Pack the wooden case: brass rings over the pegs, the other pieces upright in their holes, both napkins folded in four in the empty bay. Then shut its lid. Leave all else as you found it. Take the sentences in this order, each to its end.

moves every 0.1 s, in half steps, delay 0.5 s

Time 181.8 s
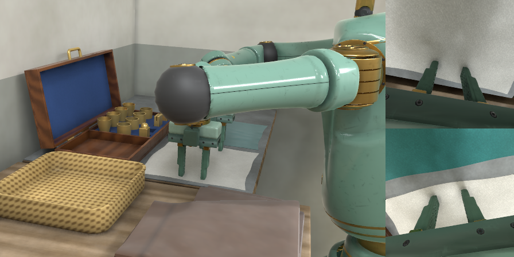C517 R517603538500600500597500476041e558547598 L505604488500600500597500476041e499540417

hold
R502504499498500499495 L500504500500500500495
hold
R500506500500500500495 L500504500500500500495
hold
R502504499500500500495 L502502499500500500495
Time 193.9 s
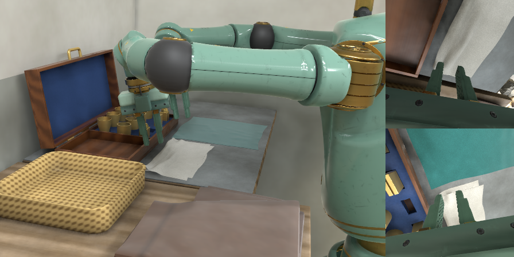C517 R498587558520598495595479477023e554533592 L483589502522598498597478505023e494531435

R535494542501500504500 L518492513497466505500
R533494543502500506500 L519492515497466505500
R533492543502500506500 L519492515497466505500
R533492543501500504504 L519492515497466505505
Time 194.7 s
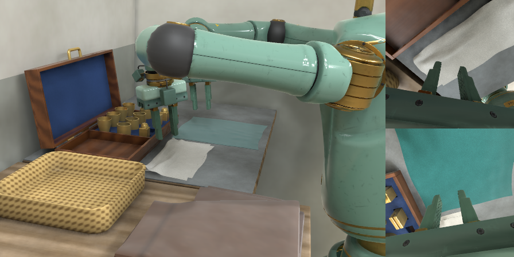C517 R512585576512599497596488476030e570531614 L490587508514599502584487553031e494524437

R533492543501500504500 L519492515495466505500
R533494543502500506500e548506528 L518494513495466505500
R533494543502500506500 L520492513497466505500
R532494541501500504504 L520492513497468505504
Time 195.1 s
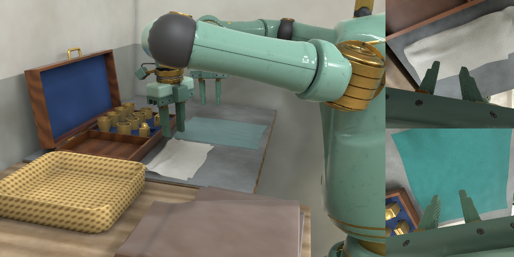C517 R519583585508600498597492476034e580530622 L493586511509600503568492573036e494520439

R529492537501500504500 L516494512497470505500
R526494534501500504500 L513494511497474505500
R520494526 L512496507499480502500
R513496515501500502500 L509496504501486502500
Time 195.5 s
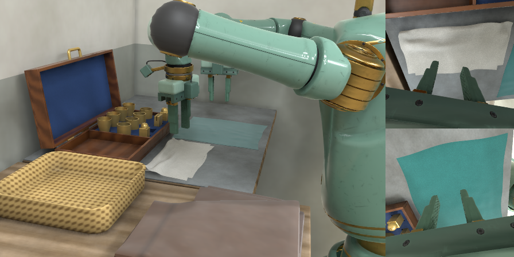C517 R525582594504600499597496476038e590531627 L497584514504600501548497588040e495516443

R506498507
hold
hold
hold
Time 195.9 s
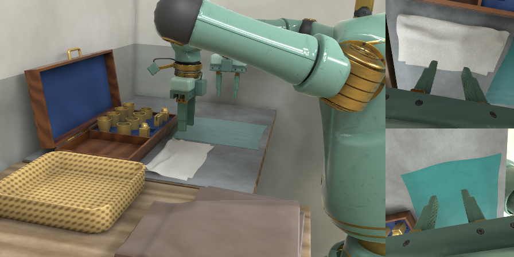C517 R531581602501600500597499476042e598530631 L500583517500600500529500596044e496511447

L498508501
L494520502
L488534503
L487542504500500500503
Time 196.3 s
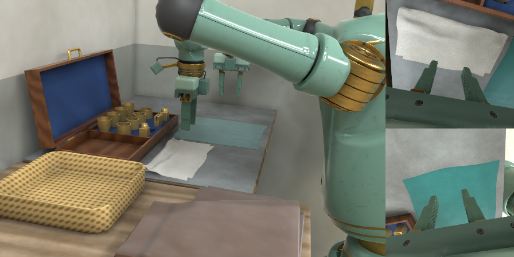C517 R532581603500600500597500476042e599530631 L501583517500600500524500597044e496511447

L487548504
L487550504500500500500
L490546501
L496540501
L500530500
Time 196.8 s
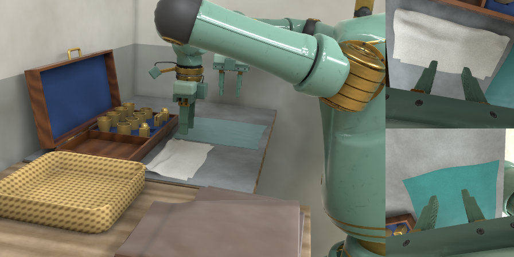C517 R532581603500600500597500476042e599530631 L499588518500600500524500597044e495515449

L502520499
L502510499
hold
hold
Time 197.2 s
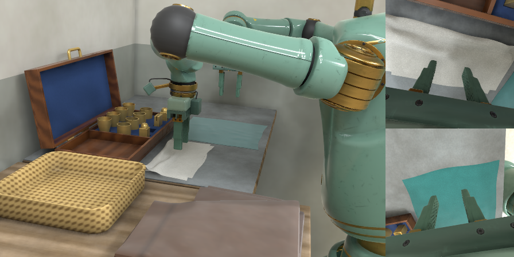C517 R532581603500600500597500476042e599530631 L497598518500600500524500597047e494521450

hold
L499500498
L499502498
L502504499
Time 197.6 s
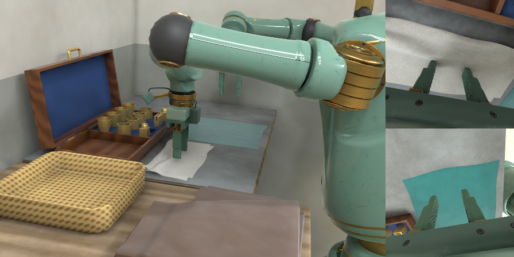C517 R532581603500600500597500476042e599530631 L497602519500600500524500597047e493523451

L502504499
L502506499
L500506500
L500506500
L502506499
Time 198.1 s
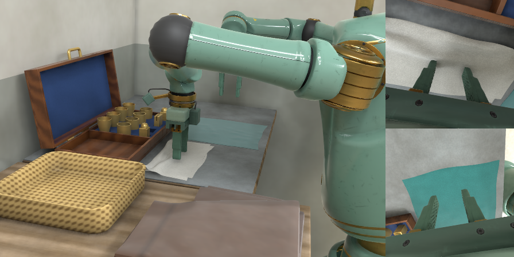C517 R532581603500600500597500476042e599530631 L497603518500600500524500597047e493524451

L502508499
hold
L502506499500500500497
L502506499500500500496
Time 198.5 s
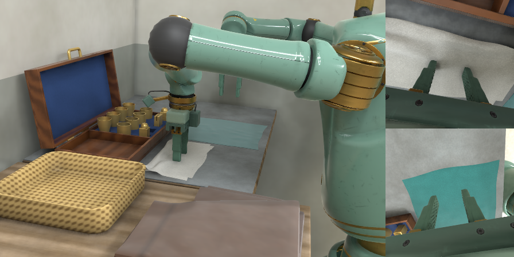C517 R532581603500600500597500476042e599530631 L497604518500600500525500597047e493524451

L500506500502500499495
hold
hold
hold
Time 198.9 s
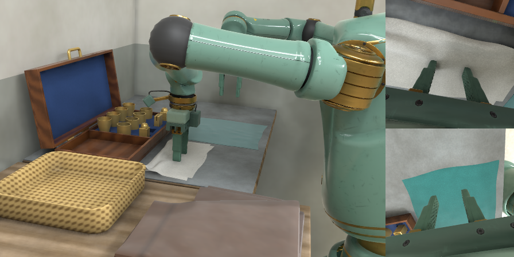C517 R532581603500600500597500476042e599530631 L497604518500600499525501597045e493524451

L502504499500500500494
hold
L500506500
hold
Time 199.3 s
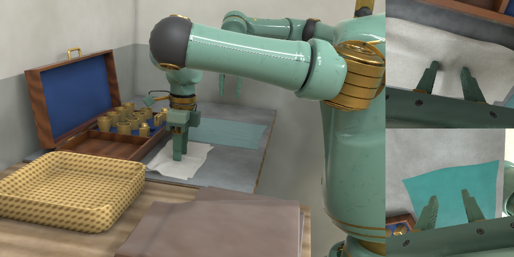C517 R532581603500600500597500476042e599530631 L497604518500600500525500597041e493524451

L502506499502500499495
hold
hold
hold
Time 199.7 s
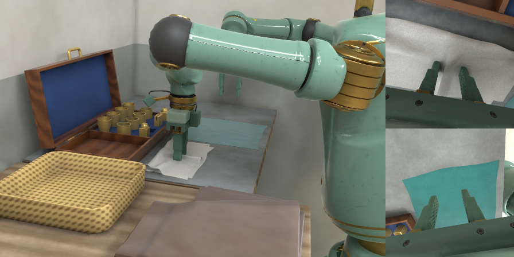C517 R532581603500600500597500476042e599530631 L497604518499600499525501597035e493524452

L502506499500500500495
hold
hold
hold
L500506500501500498494
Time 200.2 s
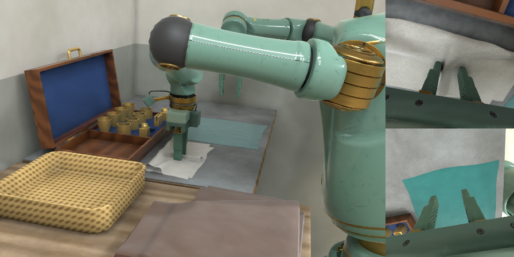C517 R532581603500600500597500476042e599530631 L497604518499600500525500597030e493524451

hold
hold
hold
L502506499500500500494
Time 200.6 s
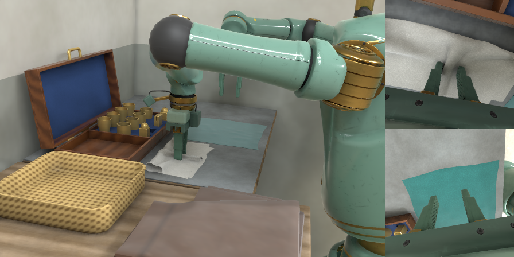C517 R532581603500600500597500476042e599530631 L497604518499600499525501597026e493524451

hold
hold
hold
L502506499502500499495
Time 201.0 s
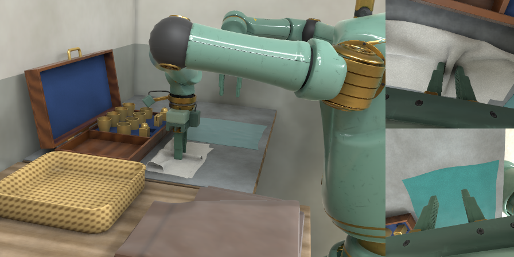C517 R532581603500600500597500476042e599530631 L497604518500600500525500597020e493524451

hold
hold
hold
L500506500500500500497
hold
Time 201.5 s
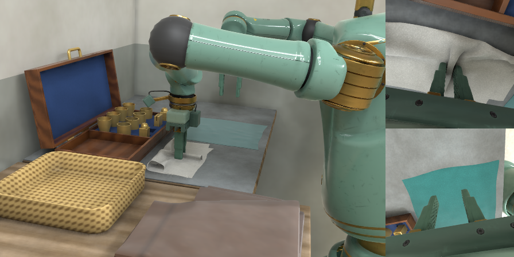C517 R532581603500600500597500476042e599530631 L497604518500600500525500597011e493524451

L502506501500500500495
L502506499500500500495
hold
hold
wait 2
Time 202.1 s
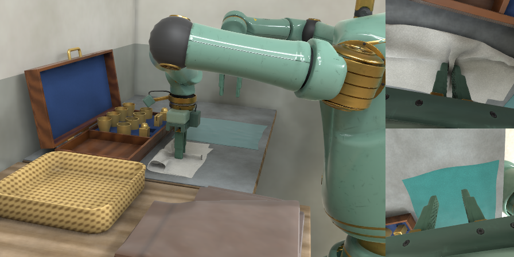C517 R532581603500600500597500476042e599530631 L497604518500600500525500597003e493524451

L502504499
L502500499
L500494500
L500488500
L500482500
L502478499501498498500
L502474499
L502470499
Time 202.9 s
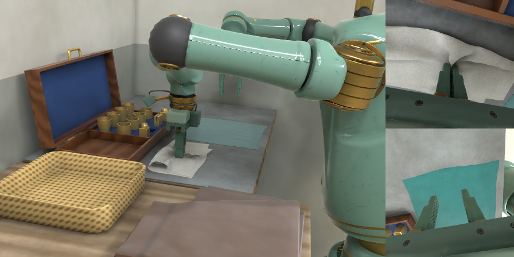C517 R532581603500600500597500476042e599530631 L497604518500600500525500597002e493524451

R502500499 L500472500
L500476500
L500482500
L502486499
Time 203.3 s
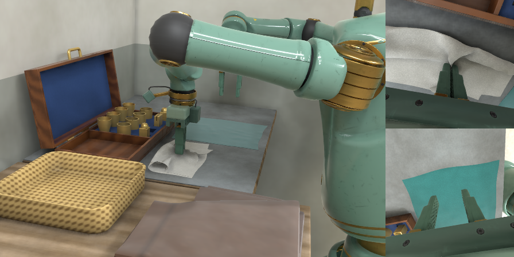C517 R532581603500600500597500476042e599530631 L497600518501600500524500597002e494522450

L502492499
hold
hold
hold
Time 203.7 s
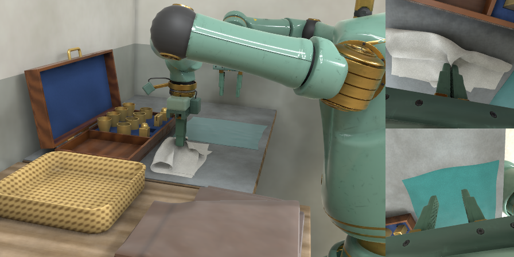C517 R532581603500600500597500476042e599530631 L497595518501600500524499597002e494519450

L501502498
L501506498
L500508500
L500510500
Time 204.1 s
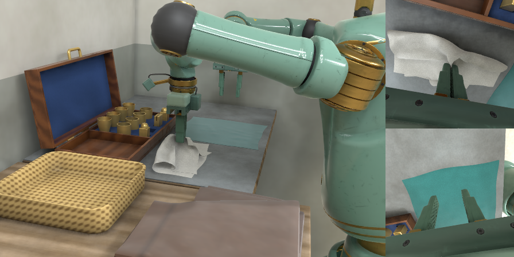C517 R532581603500600500597500476042e599530631 L497593519501600500524500597002e494518449

L502514499
L504518499
L502520499
L501522498499502502500
L501522498
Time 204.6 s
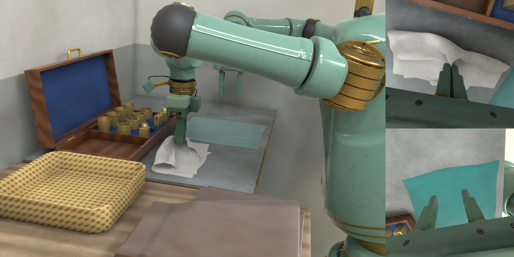C517 R532581603500600500597500476042e599530631 L497595518501600500524500597002e494519450

L502518499
L502514499
L502510499
hold
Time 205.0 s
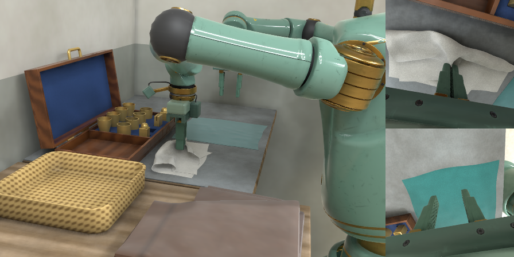C517 R532581603500600500597500476042e599530631 L497599518500600500524500597002e494522450

hold
hold
hold
L500500500
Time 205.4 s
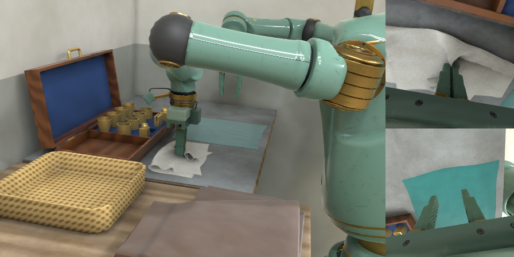C517 R532581603500600500597500476042e599530631 L497603518500600500525500597002e493523451

hold
hold
hold
L502502499500500500510
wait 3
L500498500500500500512
hold
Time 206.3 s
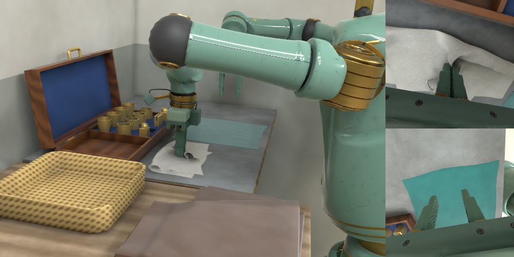C517 R532581603500600500597500476042e599530631 L497603518500600500525500597012e493524451

hold
L501500498
L501502498500500500512
hold
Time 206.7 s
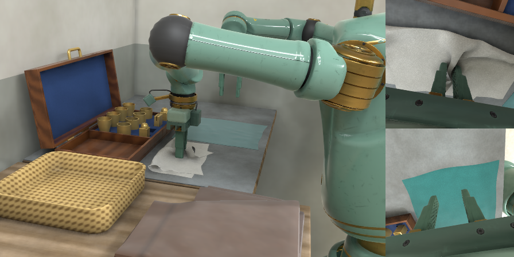C517 R532581603500600500597500476042e599530631 L497603518500600500525500597024e493524451

L500502500
hold
L502502499500500500512
L502500499
hold
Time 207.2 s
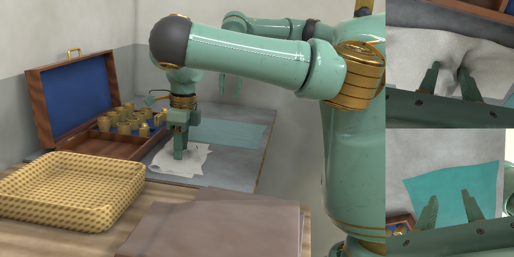C517 R532581603500600500597500476042e599530631 L497603518500600500525500597036e493524451

hold
L500502500500500500512
hold
L502500499
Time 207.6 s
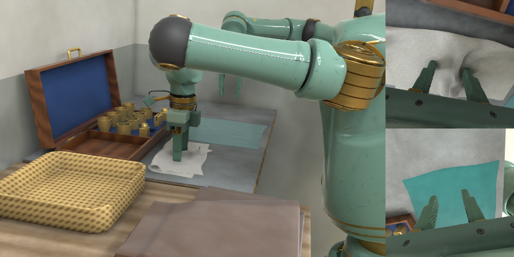C517 R532581603500600500597500476042e599530631 L497604518500600500525500597048e493524451

hold
L500500500500500500512
hold
hold
hold
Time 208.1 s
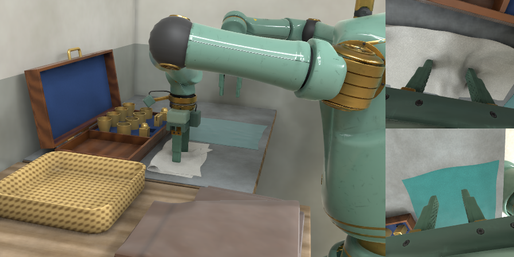C517 R532581603500600500597500476042e599530631 L497604518500600500525500597060e493524451

L502502499501500502512
hold
L501500498
hold
L500500500500500500512
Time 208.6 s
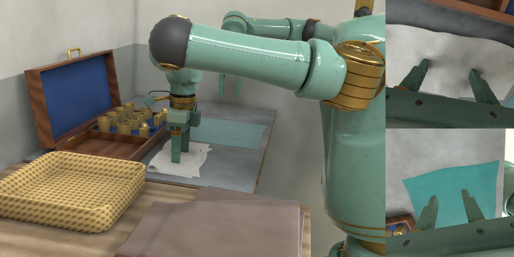C517 R532581603500600500597500476042e599530631 L497604518500600499525500597072e493524451

hold
hold
hold
hold
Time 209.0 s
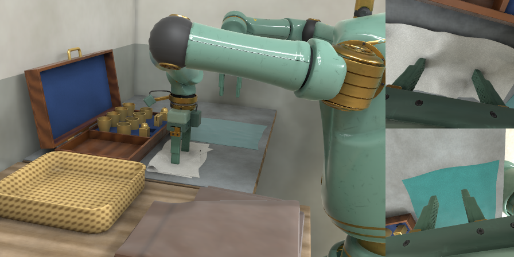C517 R532581603500600500597500476042e599530631 L497604518500600500525500597084e493524451

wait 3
L502492499
L502482499
L500468500
L500458500
L500452500
L499452498
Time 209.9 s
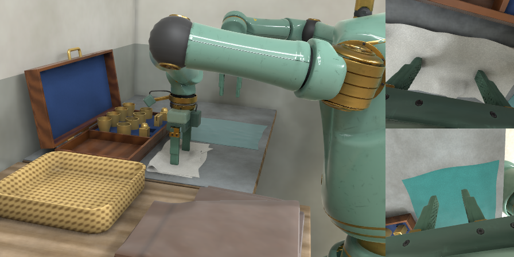C517 R532581603500600500597500476042e599530631 L497603518500600499525501597096e493524451

L501456498
L502462499
L500470500
L500480500
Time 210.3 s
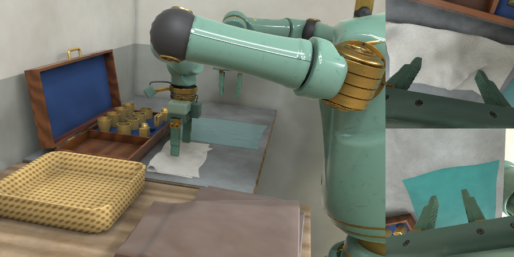C517 R532581603500600500597500476042e599530631 L497596518499600500525500597096e494519450

L500488500
hold
hold
hold
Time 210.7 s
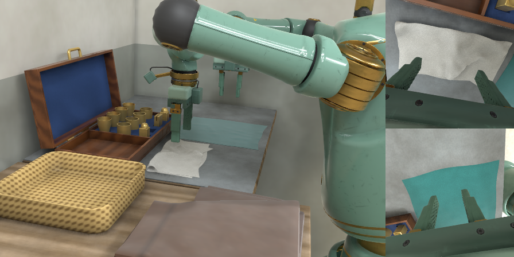C517 R532581603500600500597500476042e599530631 L497588518499600500525500597096e495514449

L507508502501500498493
L512516505501500498479
L517526510
L521532515500500500485
L523540516
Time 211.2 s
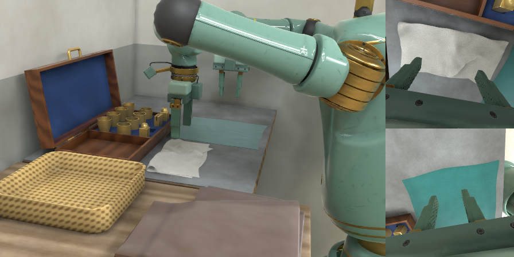C517 R532581603500600500597500476042e599530631 L497586518499600500525501597096e495514449

L521542515
L515540510
L509534504
L504528501
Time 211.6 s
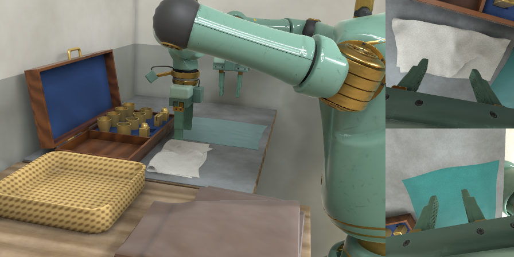C517 R532581603500600500597500476042e599530631 L499590520501600500524500597061e495516452

L502520499
hold
hold
hold
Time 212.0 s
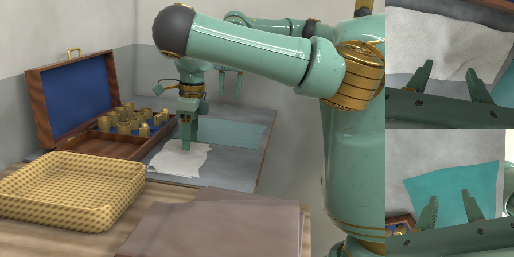C517 R532581603500600500597500476042e599530631 L503599522501600500524500597060e494521455

L500500500
L500502500
L502502499
L502502499
